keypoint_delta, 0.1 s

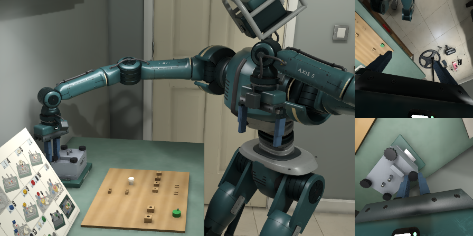R -409 572 1354, 0 100 1, -53 1 -85, 22. L 219 358 1026, 0 100 0, 60 0 -80, 110. Base. Camera 671, 1 30 95, 100 -3 0

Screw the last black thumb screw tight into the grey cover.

R499500501494500498507500503 L500499500 B500500500
